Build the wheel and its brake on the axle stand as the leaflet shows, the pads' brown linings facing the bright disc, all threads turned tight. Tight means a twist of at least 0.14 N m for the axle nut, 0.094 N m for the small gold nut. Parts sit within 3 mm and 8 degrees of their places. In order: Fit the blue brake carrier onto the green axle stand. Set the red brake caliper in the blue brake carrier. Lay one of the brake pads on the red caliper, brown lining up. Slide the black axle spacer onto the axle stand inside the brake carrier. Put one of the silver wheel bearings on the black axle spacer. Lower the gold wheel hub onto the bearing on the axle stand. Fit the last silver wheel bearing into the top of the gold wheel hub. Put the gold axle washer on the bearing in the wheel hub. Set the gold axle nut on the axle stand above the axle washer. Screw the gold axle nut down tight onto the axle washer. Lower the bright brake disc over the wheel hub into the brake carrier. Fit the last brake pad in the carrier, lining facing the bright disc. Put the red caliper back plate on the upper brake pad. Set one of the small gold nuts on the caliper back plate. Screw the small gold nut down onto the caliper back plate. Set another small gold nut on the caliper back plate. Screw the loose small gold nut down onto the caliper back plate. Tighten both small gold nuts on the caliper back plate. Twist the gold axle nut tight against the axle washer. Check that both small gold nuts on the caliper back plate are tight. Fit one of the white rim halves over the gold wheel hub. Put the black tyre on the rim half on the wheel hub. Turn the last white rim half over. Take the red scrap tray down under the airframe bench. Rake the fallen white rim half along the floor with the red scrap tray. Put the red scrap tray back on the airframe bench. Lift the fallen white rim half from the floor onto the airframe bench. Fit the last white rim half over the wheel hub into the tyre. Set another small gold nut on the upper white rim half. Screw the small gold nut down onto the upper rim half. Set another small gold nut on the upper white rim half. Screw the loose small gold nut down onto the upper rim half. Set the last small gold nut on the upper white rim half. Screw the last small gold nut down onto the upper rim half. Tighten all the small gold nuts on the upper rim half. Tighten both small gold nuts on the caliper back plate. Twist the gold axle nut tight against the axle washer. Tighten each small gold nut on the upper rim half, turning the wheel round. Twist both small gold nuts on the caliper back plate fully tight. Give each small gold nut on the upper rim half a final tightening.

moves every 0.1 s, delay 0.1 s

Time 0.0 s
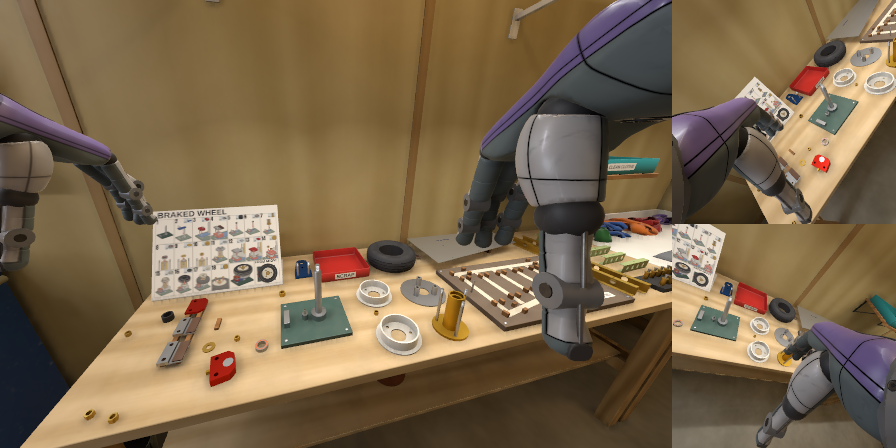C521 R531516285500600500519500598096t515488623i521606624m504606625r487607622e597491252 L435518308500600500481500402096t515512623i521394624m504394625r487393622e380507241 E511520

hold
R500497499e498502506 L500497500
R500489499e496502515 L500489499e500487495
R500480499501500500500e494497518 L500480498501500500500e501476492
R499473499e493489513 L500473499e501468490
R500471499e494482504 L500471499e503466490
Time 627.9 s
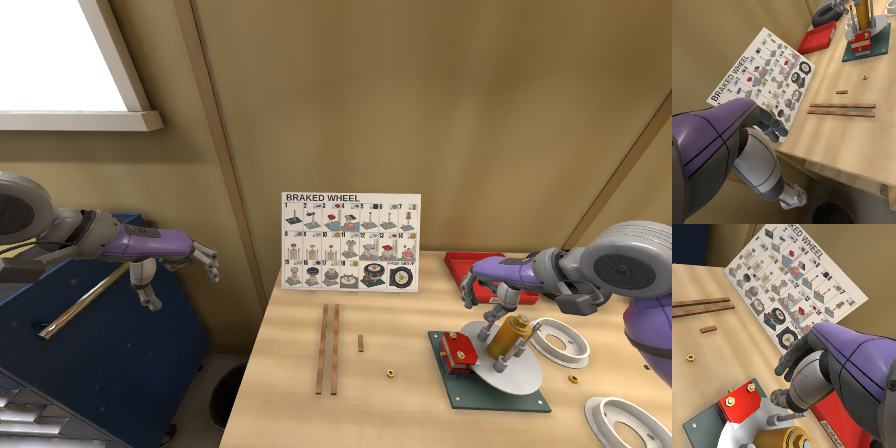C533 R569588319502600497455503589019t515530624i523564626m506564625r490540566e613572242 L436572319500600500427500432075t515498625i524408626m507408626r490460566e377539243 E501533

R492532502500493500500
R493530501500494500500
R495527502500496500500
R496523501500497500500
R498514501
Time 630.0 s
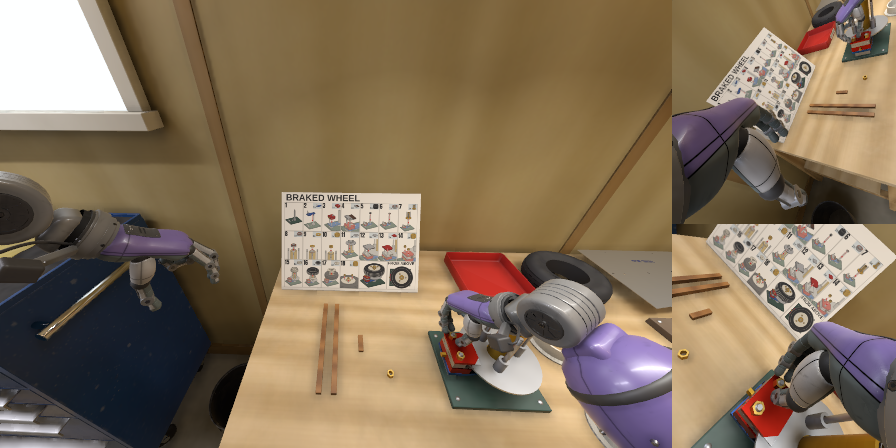C533 R565610320501600496471504596015t515532625i523563626m506562625r490540566e605584236 L436572319500600500427500432075t515498625i524408626m507408626r490460566e377539243 E501533

Rt500505500i500499500m500495500
Rt500500499i500500499m500495500
Rm500497500
Rt501507498i499493499m500498499r500500499
Rt501512497i499491498m500496497r500500497
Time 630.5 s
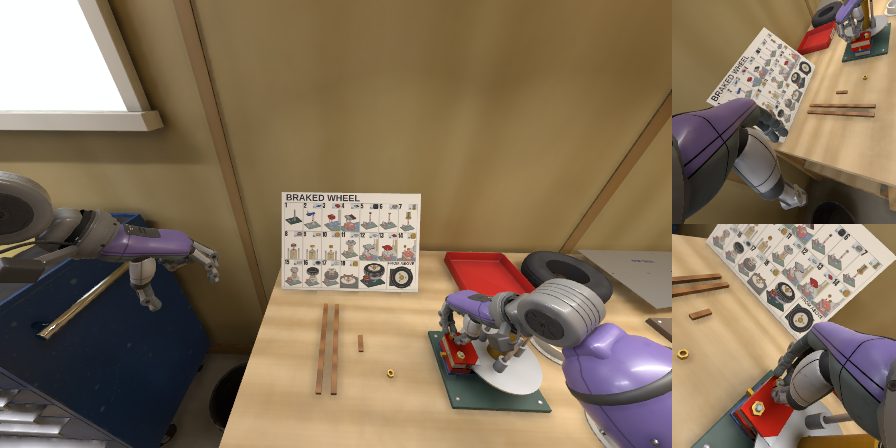C533 R565610320501600496471504596010t515534624i524562625m506557626r490540566e605584236 L436572319500600500427500432075t515498625i524408626m507408626r490460566e377539243 E501533

Rt501508498i500494499m500498498
Rt501509498m500497499r500500497
Rt501510497i499496498m500497498r500500497
Rt501511497i499495498m500496498
Rr500500497
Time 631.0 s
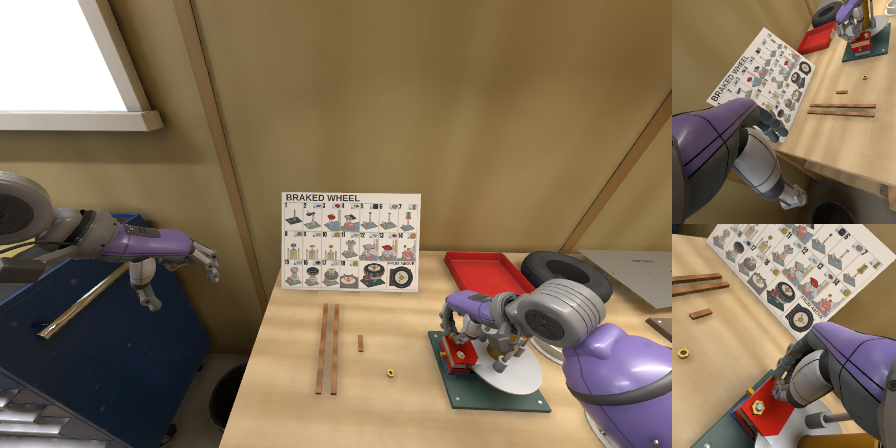C533 R565610320501600496471504596006t515536624i524558625m506556625r490540561e605584236 L436572319500600500427500432075t515498625i524408626m507408626r490460566e377539243 E501533

R499500500500501500500t501513495i499494498m500495498
R499500500500506500500t502520492i498491497m499492496r500501497
R499500501500512500500t503525489i497488496m499489495
R499500501500522500500t503527488i497487495m499489494r500501498
R499500501500531500500r500501499
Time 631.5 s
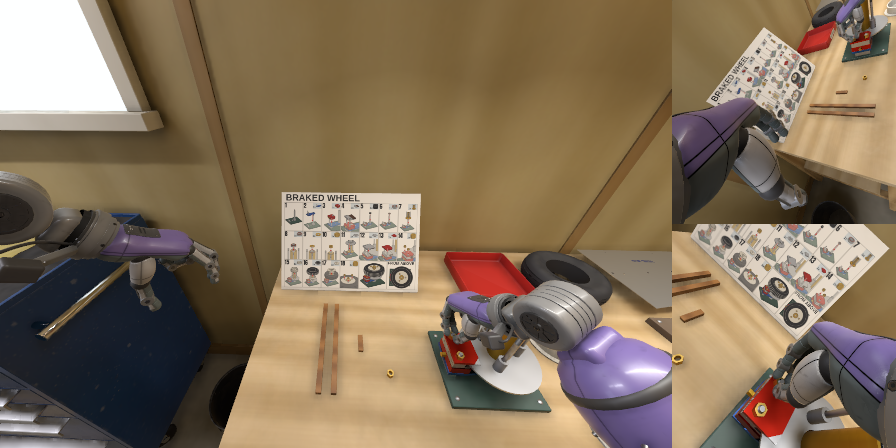C533 R565610320500600496483504598003t515538624i524557625m506555624r490541557e604585236 L436572319500600500427500432075t515498625i524408626m507408626r490460566e377539243 E501533

R499500501500538500500r500501499
R499500501500539500500t506527488r500501499
R499500501500526500500r500501499
R500500501500511500500
hold
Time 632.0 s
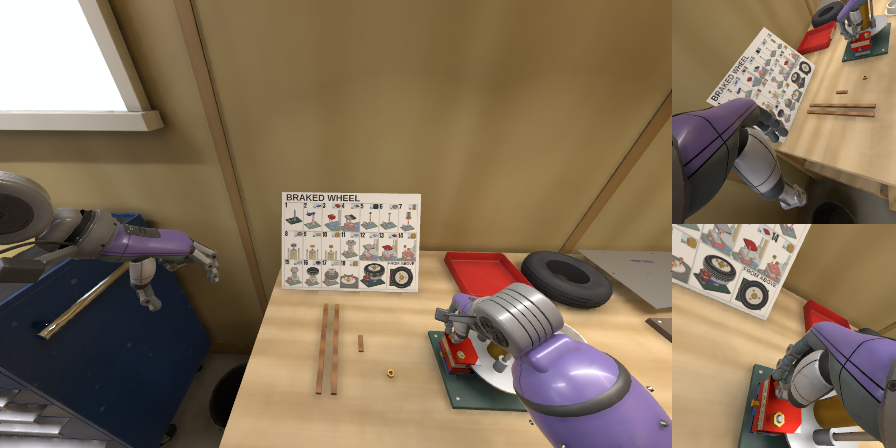C533 R565610320498600496535504593002t512539623i524556625m505557625r490543556e593593240 L436572319500600500427500432075t515498625i524408626m507408626r490460566e377539243 E501533

hold
Rt504513495i498494498m500493497
Rt501500500i500499500m500499500
Rt500499500i500501500m500501500
Rt500499500i500502500m500502500
Rt501499500i500502500m500503500
Rt501499500i500503500m500503500
Rt502495500i500506500m500505500r500498504
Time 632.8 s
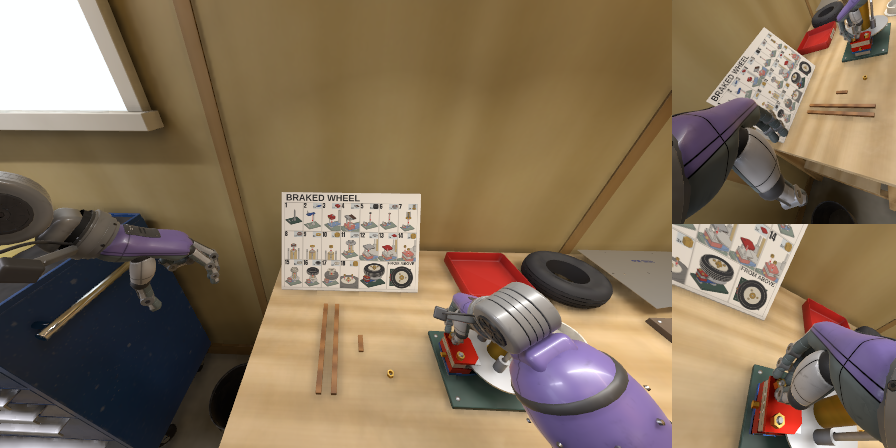C533 R565610320498600496536504593008t511535624i524558625m505559625r490543556e592594241 L436572319500600500427500432075t515498625i524408626m507408626r490460566e377539243 E501533

Rt503494500r500499505
Rt503496500i499503500m501503500r500499505
Rr500499505
Rr500499505
Rr500499504
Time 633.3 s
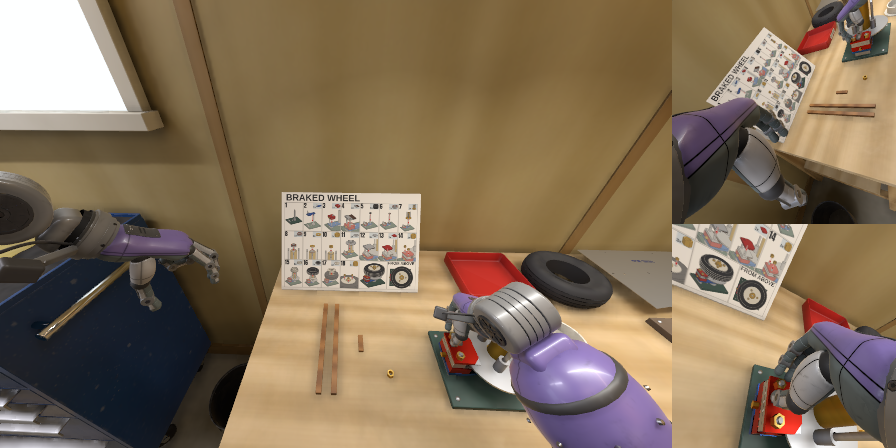C533 R565610320498600496536504593019t514530624i524564625m506564625r490541562e592594241 L436572319500600500427500432075t515498625i524408626m507408626r490460566e377539243 E501533

hold
hold
R500500500500481500500
R501501499500462500500
R502500499500453500500
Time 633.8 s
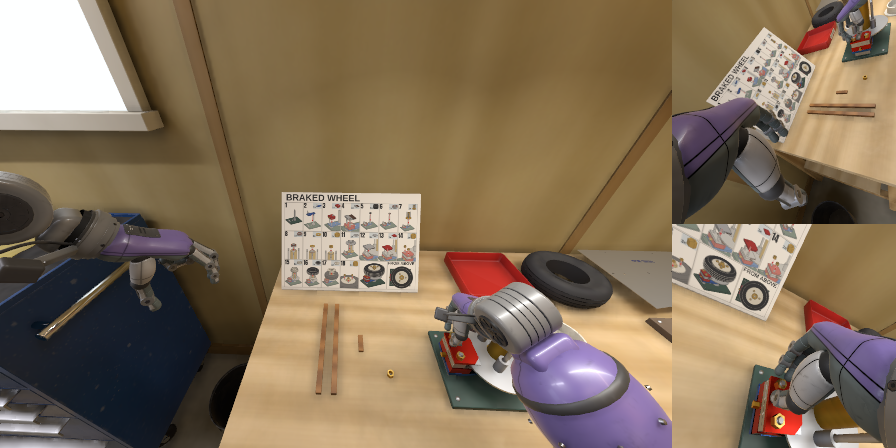C533 R565610320499600496528504596019t515530624i523564625m506564625r490540566e594592240 L436572319500600500427500432075t515498625i524408626m507408626r490460566e377539243 E501533

R501500499500451501500
R500500500500451501500
R501500501501451501500
R501500501501452501500e510484514
R501499500500455501500
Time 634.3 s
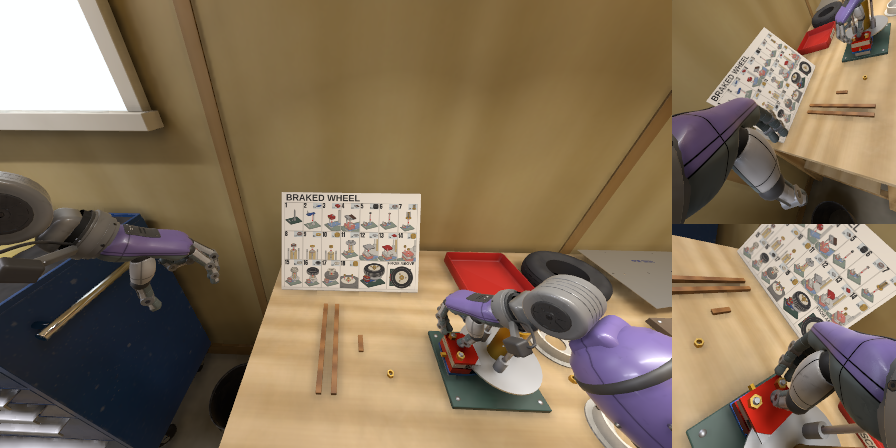C533 R565611320502600496446504584019t515530624i523564625m506564625r490540566e609579238 L436572319500600500427500432075t515498625i524408626m507408626r490460566e377539243 E501533

R500499500500471501500
R500499500500489501500t500502500i500499500m500499500
R500500500500498500500t501506499i500497499m500497499r500500498
R500500500t501510498i500495499m500495499r500500497
R500500500500500500500t500498501i500501501m500501501r500500501
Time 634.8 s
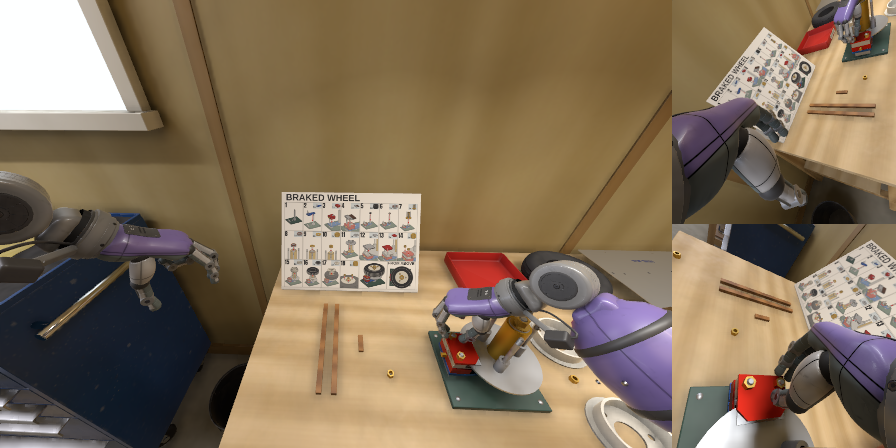C533 R565610320502600498416503553016t515532624i523563625m506563625r490540565e610576243 L436572318500600500427500432075t515498625i524408626m507408626r490460566e377538243 E501533

R499500500500498500500i500503501
R499500501500496500500t499493502m500503501
Rt500497500
Rt500499500
hold
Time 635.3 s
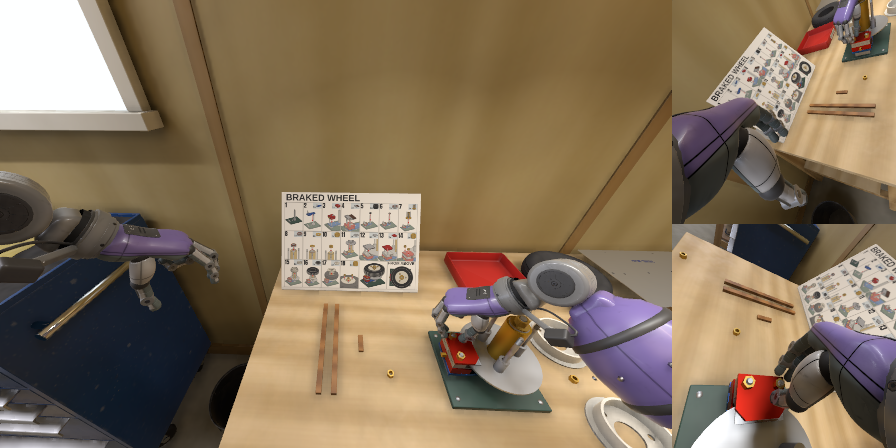C533 R565610320503600498414503550020t515529625i523564625m506564625r490540566e609576244 L436572318500600500427500432075t515498625i524408626m507408626r490460566e377538243 E501533

hold
Rt500504500i500497500m500497500
Rt500506500i500495500m500495500
Rt500506500i500495500m500495500
Rt500506500i500494500m500495500
Rt500501500i500494500m500495500
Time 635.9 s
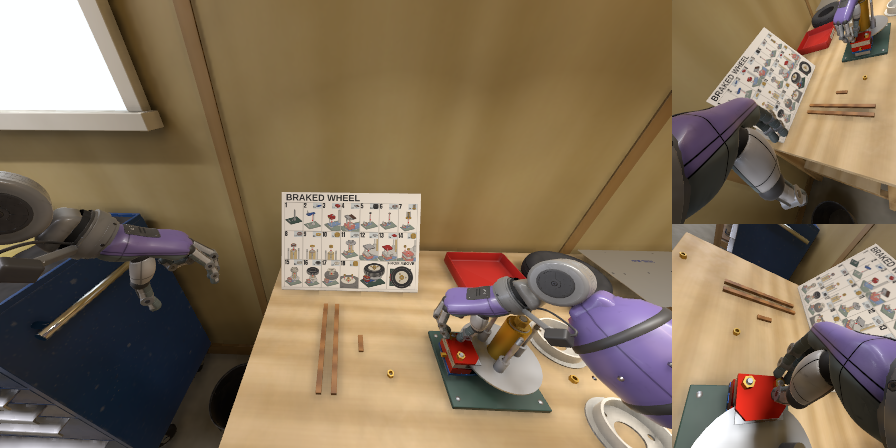C533 R565610320503600498414503550010t515534625i524559626m506559625r490540566e609576244 L436572318500600500427500432075t515498625i524408626m507408626r490460566e377538243 E501533

R500500500i500499500m500494500
Rt500506498i499497499m500498499
Rt501512496i499495498m500498498r500500498
Rt501514496i499494498m499497498r500500497
Ri499493497m499497498r500500497
R500500500r500500497
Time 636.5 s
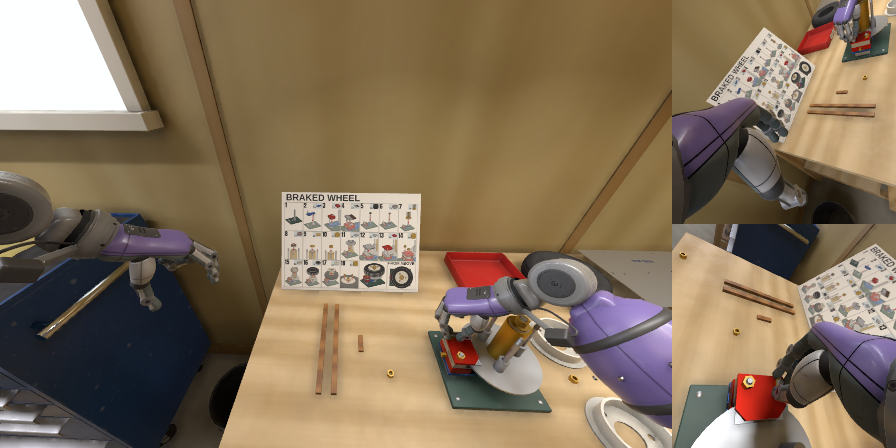C533 R565610320503600498414503550006t515536625i524558626m506556625r490540564e609576244 L436572318500600500427500432075t515498625i524408626m507408626r490460566e377538243 E501533

Ri498492497r500500497
Rt501512496m500497499r500500497
Rr500500497
Rt501513496r500501497
Rt502518494i498491497m500495498
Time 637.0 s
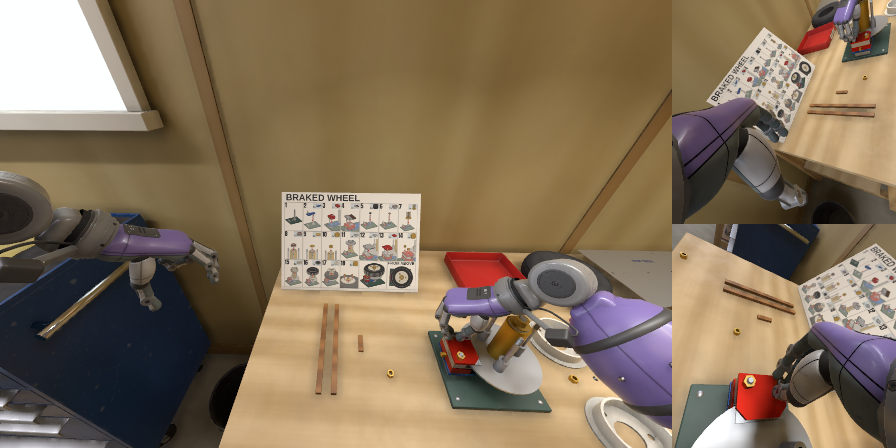C533 R565610320503600498414503550004t515537625i524557625m506555625r490540560e609576244 L436572318500600500427500432075t515498625i524408626m507408626r490460566e377538243 E501533

R499500500500505500500t503526489i497486495m500491495r500501498
R499500500500512500500t503528487i497485494m500490494r500501498
R499500500500523500500t503529487i497485494m500489495
R499500500500532500500m499489494r500501499
R499500499500538500500t505529487e495510485
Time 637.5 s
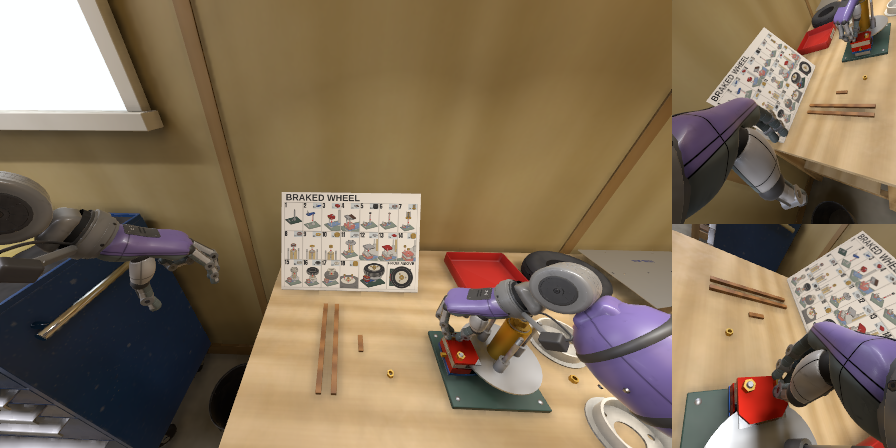C533 R565610320502600498424503564003t514537624i525555625m507555625r490542556e610577241 L436572318500600500427500432075t515498625i524408626m507408626r490460566e377538243 E501533

R499500500500538500500
R499500501500525500500t509528488i496488495m500486493
R499500501500510500500
hold
Rt511529487i496487494m497485492
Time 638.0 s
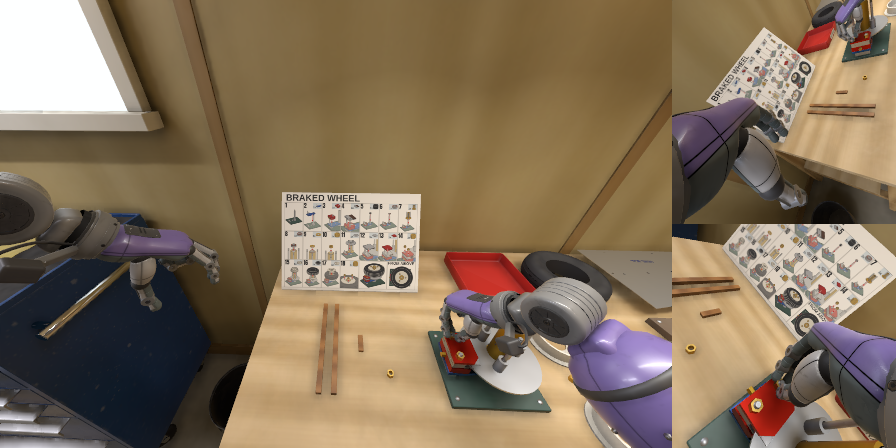C533 R565610320501600497463503593003t510538624i525554625m508557626r490543556e608581236 L436572319500600500427500432075t515498625i524408626m507408626r490460566e377539243 E501533

R499500499
Rt509523491i497489496m498490495
Rt503508498i499496499m501497499
Rt500499500i500501500m503502501
R499500500t500499500m502503501
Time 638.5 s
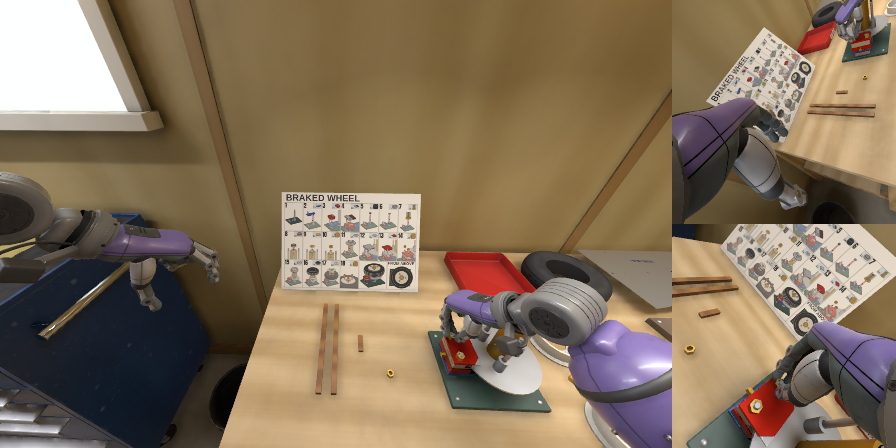C533 R565610320501600497463503593004t511537624i524556626m507555625r490543556e607581236 L436572319500600500427500432075t515498625i524408626m507408626r490460566e377539243 E501533

Rt500499500i500502500m501503500
Rt501498500i500502500m501503500
Rt502495500i500505500m500505500r500499502
Rt504494500i499507500m499506500r500499505
Rt503496500i499505500r500499505
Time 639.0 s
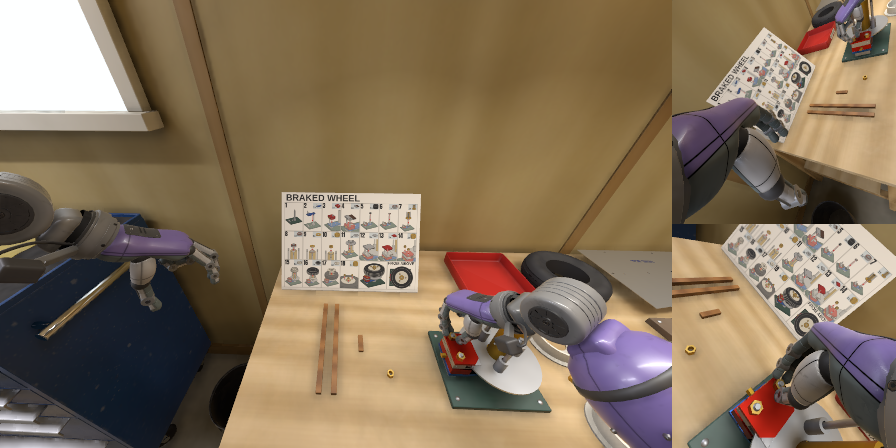C533 R565610320501600497463503593012t511533625i525559626m509560626r490542556e607581236 L436572319500600500427500432075t515498625i524408626m507408626r490460566e377539243 E501533

Rt502499500m498502500r500499506
Rm499500500r500499505
Rt501501500r500499504
hold
hold
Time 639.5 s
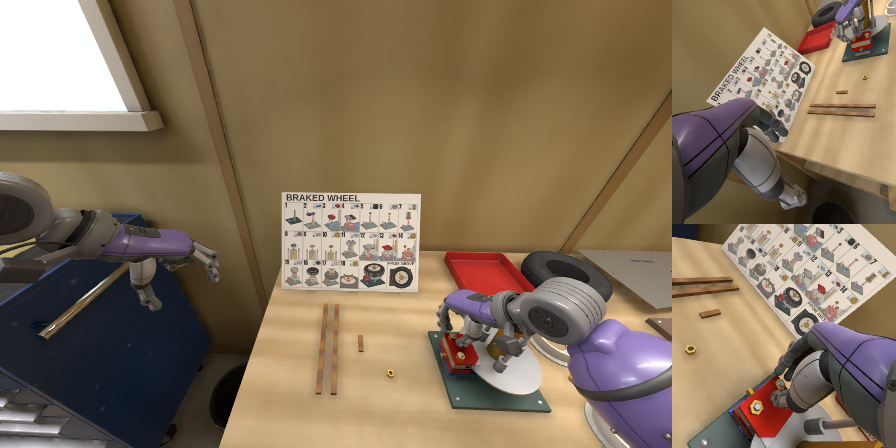C533 R565610320501600497463503593020t514530625i524564626m507564626r490540565e608581236 L436572319500600500427500432075t515498625i524408626m507408626r490460566e377539243 E501533

R500500499500483500500
R500500499500466500500
R501500500500457500500
R501500501500460500500e501492518
R500499501500474501500
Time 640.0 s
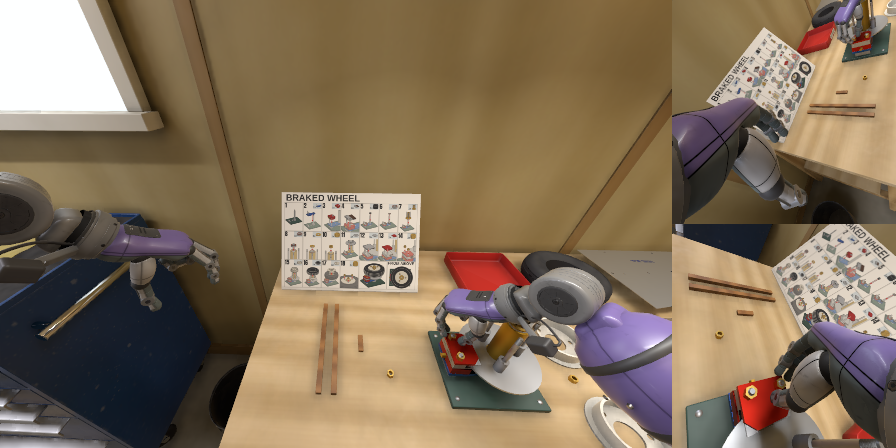C533 R565610320503600497425504567019t515530625i524564626m507564626r490540566e611576240 L436572319500600500427500432075t515498625i524408626m507408626r490460566e377539243 E501533

hold
hold
hold
R500500500t500504500i500496500m499496500
Rt500506500i500494500m499494500
Rt500506500i500494500m500494500
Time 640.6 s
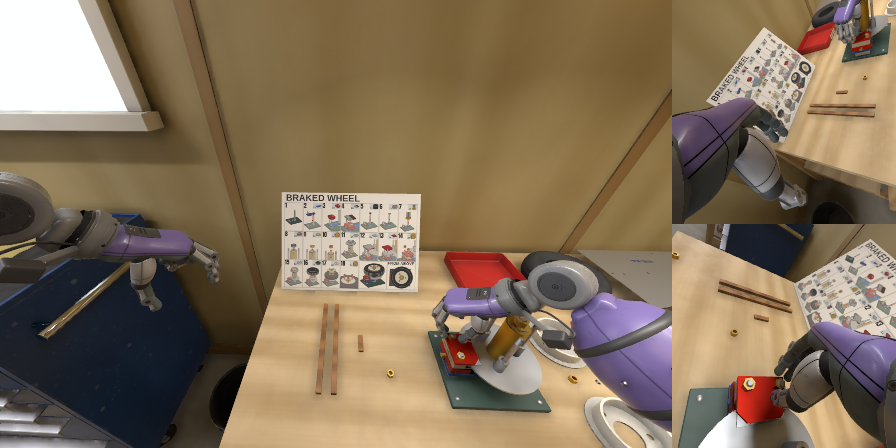C533 R565610320502600498416503554017t515531625i524563626m507563626r490540566e610576243 L436572319500600500427500432075t515498625i524408626m507408626r490460566e377539243 E501533

Rt500506500i500494500m500494500
Rt500501499i500494499m500494499
Rt501505499i500497499m500498499
Rt501511496i499496498m500497497r500500499
Rt502516495i498495498m500495497r500500497
Rt501516494i498494497m500494497
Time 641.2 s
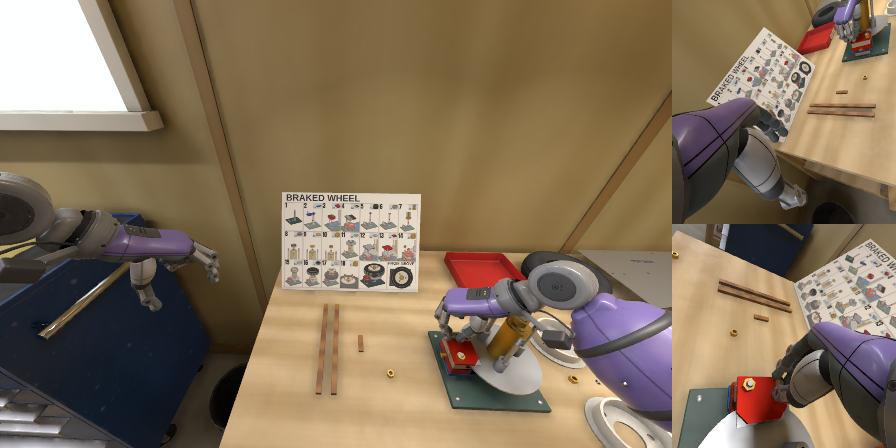C533 R565610320502600498416503554006t515535625i524556626m506557625r490540565e610576243 L436572319500600500427500432075t515498625i524408626m507408626r490460566e377539243 E501533

Ri498493497m499493497r500500497
Rt501515495r500500497
hold
Rm500495498r500501497
R500500500501501500500t501518494i498491497
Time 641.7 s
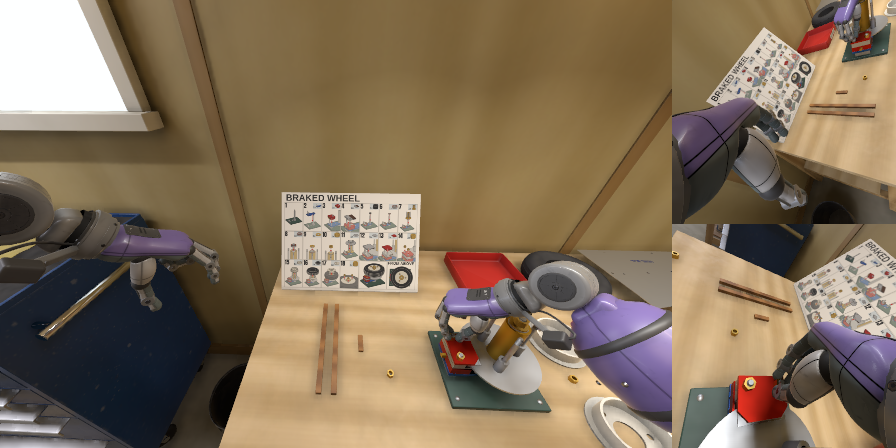C533 R565610320502600498416503555004t515537624i524556625m505555625r490540561e610576243 L436572319500600500427500432075t515498625i524408626m507408626r490460566e377539243 E501533

R500500500500505500500t503526489i497486495m500491495r500501497
R499500500500512500500t503528487i497486494m500490494r500501498
R499500500500522500500i497485493m500489494r500501498
R499500500500532499500i497485494r500501499
R499500500500538500500
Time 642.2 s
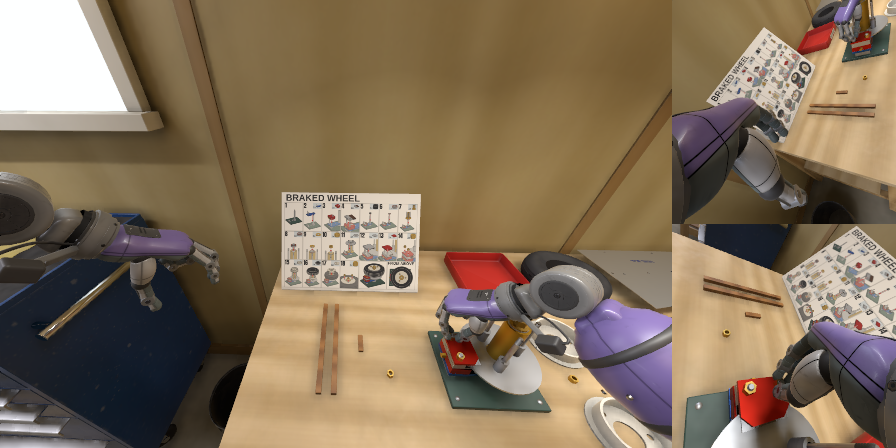C533 R565610320502600498427503568003t514537624i524555625m506555625r490542557e610576240 L436572319500600500427500432075t515498625i524408626m507408626r490460566e377539243 E501533

R499500500500538500500
R500500501500525500500t508527488i497488495m499486493
R500500501
Rt512526489m498483492
hold
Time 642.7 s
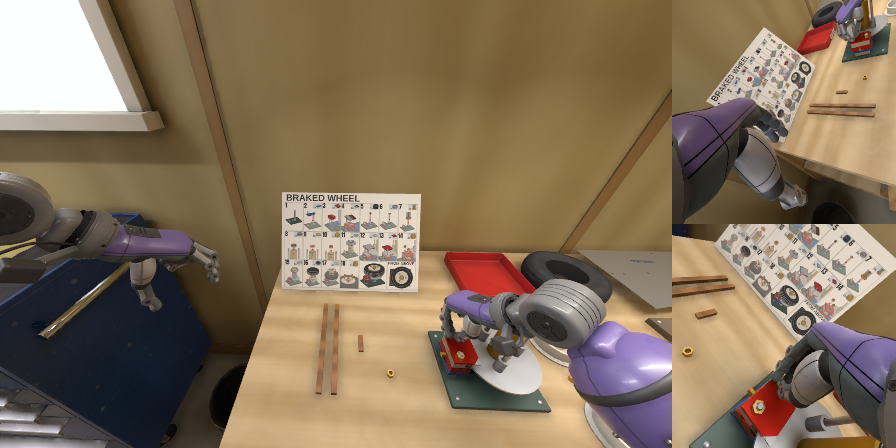C533 R565610320501600497467503594001t509539623i524553625m507558626r490543556e608580236 L436572319500600500427500432075t515498625i524408626m507408626r490460566e377539243 E501533

Rt509519493i497492497m499487494
Rt502503499i499500500m501497498
Rt498494501i501503501m501502500
Rt498494501i501504501m501503500
R501504500499500500500t499495501i501505501m501504501
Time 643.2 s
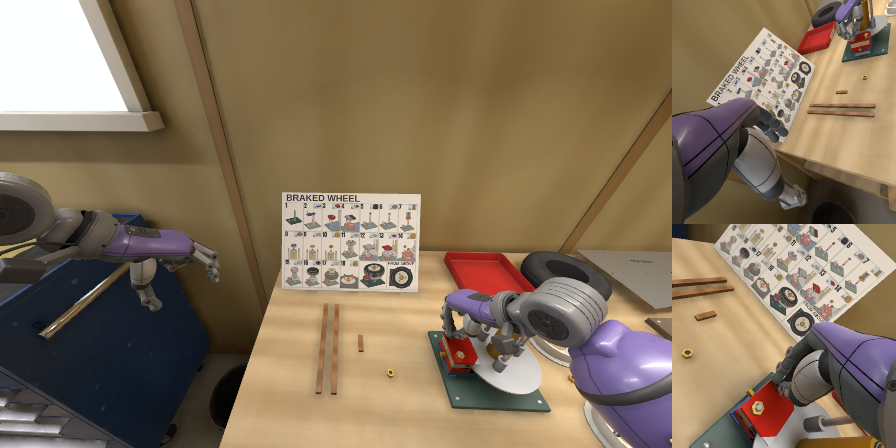C533 R565609320501600498467503594000t510542622i523550624m506557625r490543556e608580237 L436572319500600500427500432075t515498625i524408626m507408626r490460566e377539243 E501533

Rt500496501i501506501m501504501
R501503500t502493501i501511501m501505500r500499501
Rt505491501i501511500m500504499r500499505
Rt505493501i499509500r500498506
Rt504497501i499503501m499500500r500498506
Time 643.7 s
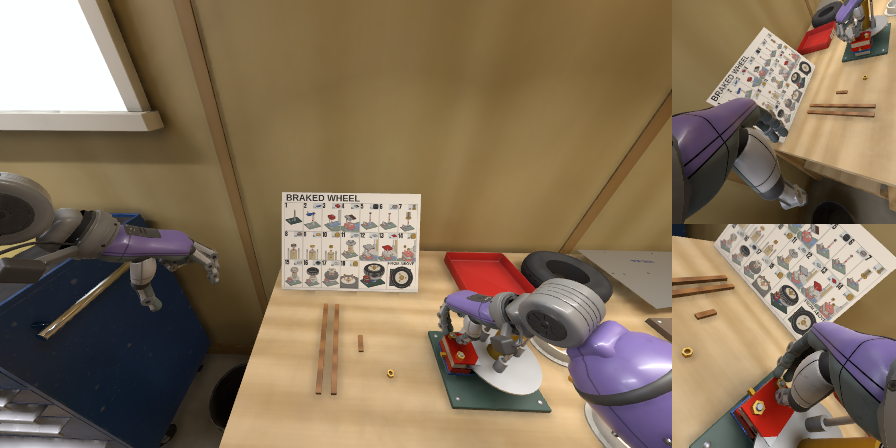C533 R565610320501600497467503594016t511532624i525562625m507564626r490542558e608580236 L436572319500600500427500432075t515498625i524408626m507408626r490460566e377539243 E501533

Ri499499501r500499505
Rt501501500i500498500
hold
hold
R500492500
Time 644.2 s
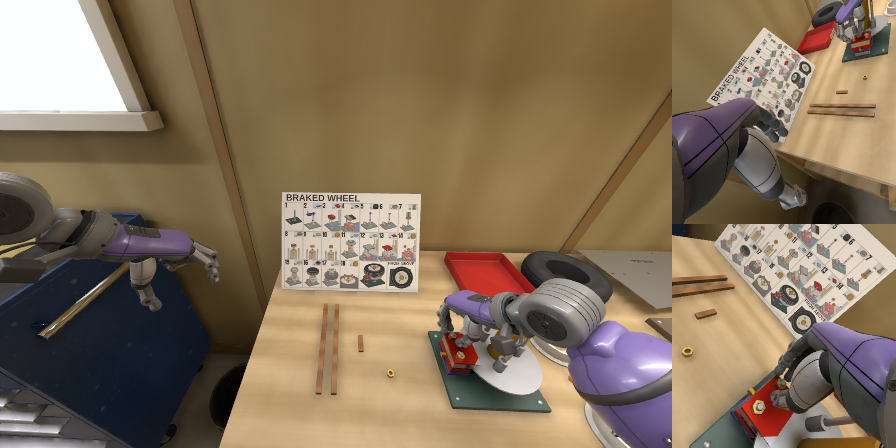C533 R565610320501600497467503594019t515530624i524564625m506564626r490540565e608580236 L436572319500600500427500432075t515498625i524408626m507408626r490460566e377539243 E501533

R500483499
R500476498500499500500
R500477495500496500500
R500484488500491500500e508492496
R499495481500486500500
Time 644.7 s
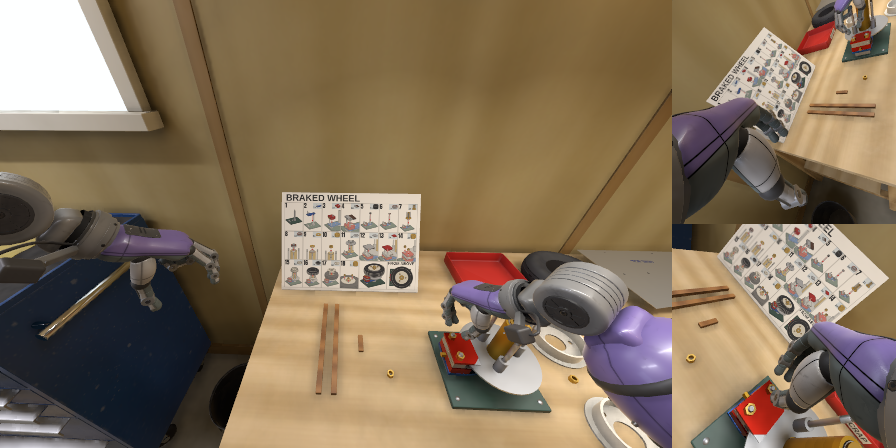C533 R565601319501600497464503593019t515530624i524564625m506564626r490540565e610577238 L436572319500600500427500432075t515498625i524408626m507408626r490460566e377539243 E501533

R499504478500484500500r500500501
R499510481500486500500
R500517488499491500500
R500518495
R500513499
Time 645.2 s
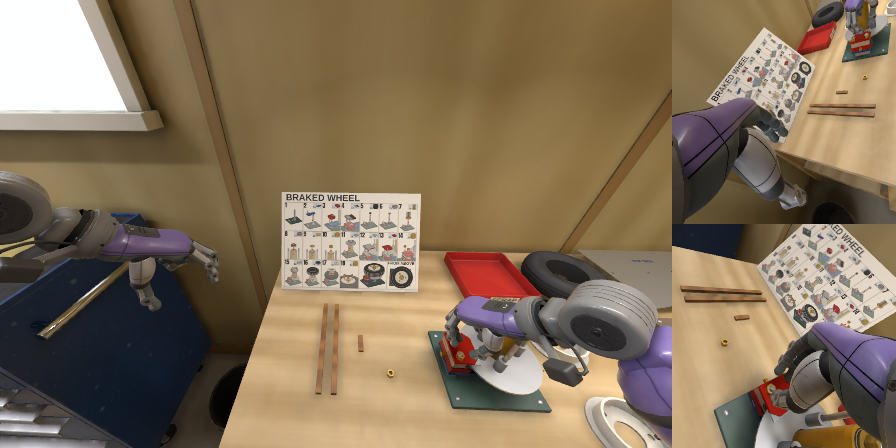C533 R564605310502600497445503583019t515530624i524564625m506564626r490540566e614574230 L436572319500600500427500432075t515498625i524408626m507408626r490460566e377538243 E501533

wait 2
R500500500
R500501500500499500500
R500503501500495500500
R500505501500491500500
R500506500500493500500
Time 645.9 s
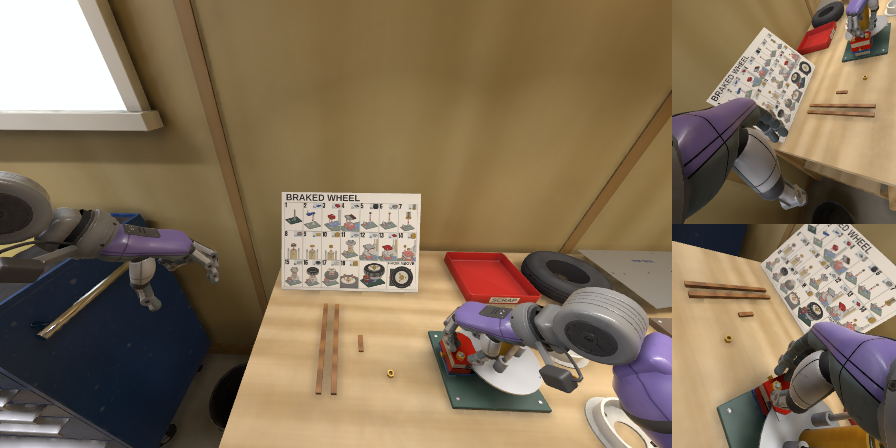C533 R564608310502600497442504581019t515530624i524564625m506564626r490540566e614575230 L436572318500600500427500432075t515498625i524408626m507408626r490460566e377538243 E501533

R500507500500497500500
R500505500
hold
hold
Rt500503500i500498500m500496499
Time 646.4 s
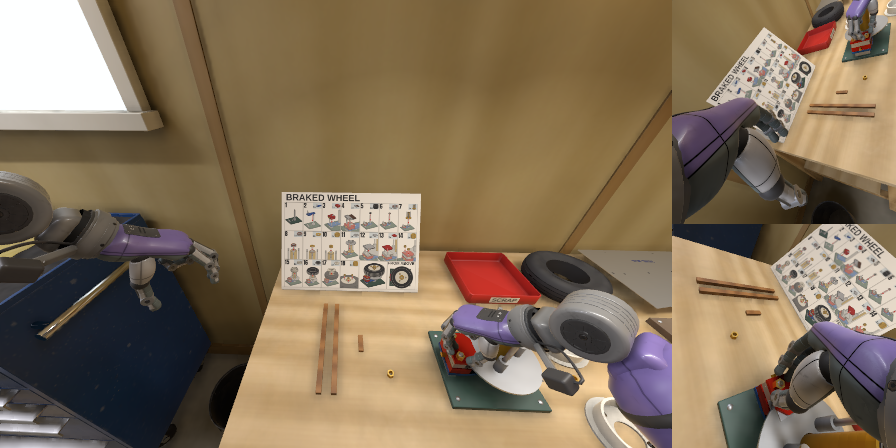C533 R564610310502600497437504578019t515530624i524564625m506564626r490540566e614575230 L436572318500600500427500432075t515498625i524408626m507408626r490460566e377538243 E501533

Rt500505500i500496500m500494499
Ri500496500
Rt500504500i500495500m500496500
Rt500499500i500495500m500496500
Rt500499500i500495500m500496500
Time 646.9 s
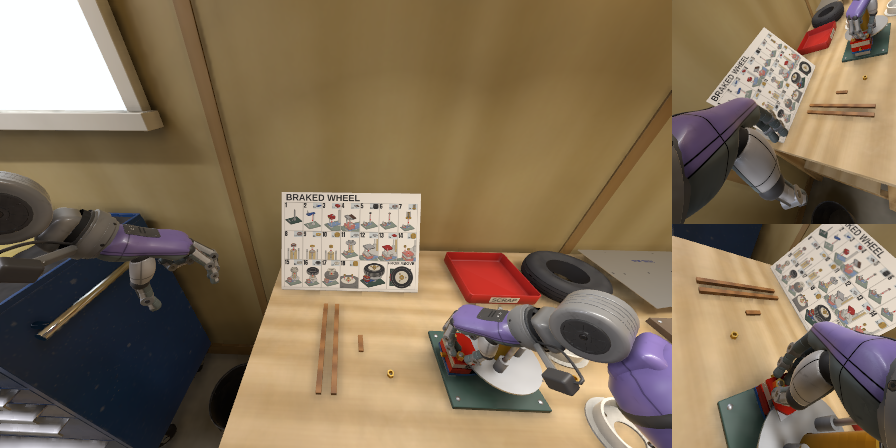C533 R564610310502600497437504578010t515534625i524559625m506558625r490540566e614575230 L436572318500600500427500432075t515498625i524408626m507408626r490460566e377539243 E501533

Ri499500500m500495500
Rm500495500
Rt501504499i499497499m500499499
Rt501509498i499494499m500498498r500500498
Rt501511497i499492498m500496497r500500497
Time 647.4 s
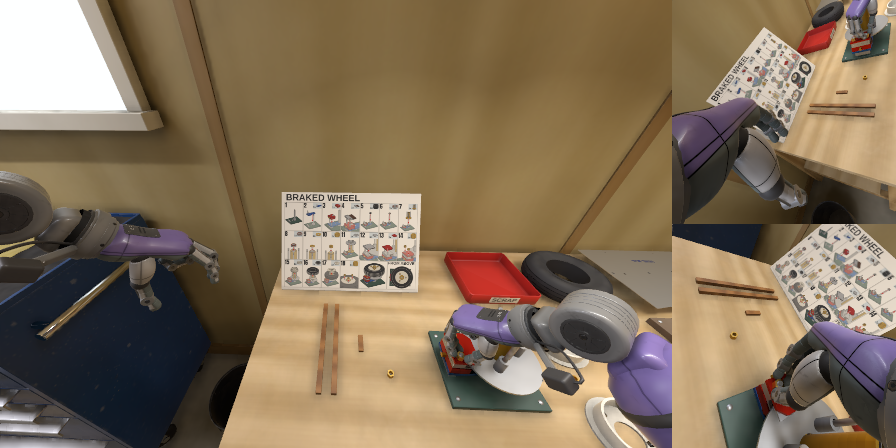C533 R564610310502600497437504578007t515534624i524557626m506554625r490540566e614575230 L436572318500600500427500432075t515498625i524408626m507408626r490460566e377538243 E501533

Rr500500497
Rt501510497m499495498r500500497
Rr500500497
Ri499493498r500500497
Rt501511497r500500497
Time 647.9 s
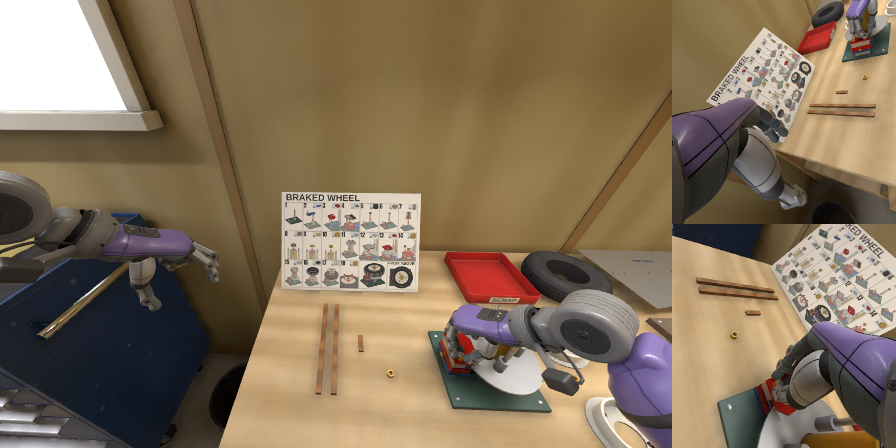C533 R564610310502600497437504578005t515535624i524556626m506553625r490540561e614575230 L436572318500600500427500432075t515498625i524408626m507408626r490460566e377538243 E501533

Rt501513496i498492497m500495498r500501497
R500500500500505500500t502520493i497489496m500492496
R500500499500512500500t502521492i497488495m500491495r500501498
R500500499500523500500t503522492i497487495m500490495r500501498
R499501499500532500500t503522491m499489494e486519493
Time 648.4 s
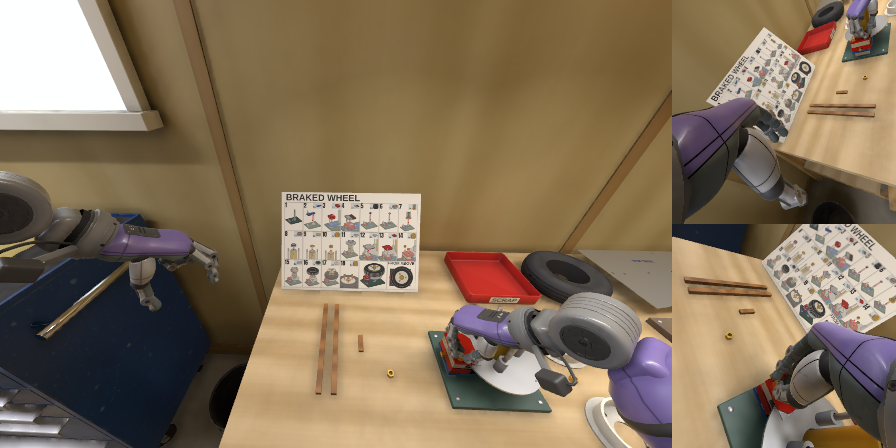C533 R564610310502600497447504585003t514536624i525555626m506554625r490541557e613575229 L436572318500600500427500432075t515498625i524408626m507408626r490460566e377538243 E501533

R499501499500537500500t504525490i496486494m499487493r500501499
R499501499500538500500t506527488m498485492r500501499
R499501500500525501500m498484491
R498501499499510501500t510526489i495486494m495483490
Rt508521491m496487493
